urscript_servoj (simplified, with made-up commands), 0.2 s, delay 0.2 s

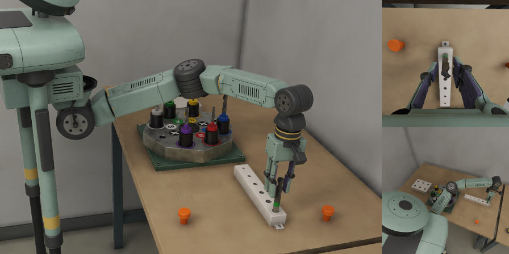R joints 17 110 91 64 70 98 19, 623 -475 105, -1 1 -100, -98 19 1, 34. Torso joints 608. Base. Camera -100 -1281 787, 44 78 -44, 88 -46 5
servoj([0.2898, 1.9264, 1.5943, 1.1122, 1.2287, 1.7148, 0.3363])
rq_move(182)
set_torso([0.608])
set_base([0.000, 0.000, 0.0000])

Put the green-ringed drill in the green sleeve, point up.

servoj([0.2744, 1.8928, 1.6109, 1.1544, 1.2485, 1.6735, 0.3203])
rq_move(255)
set_base([0.000, 0.000, 0.0001])
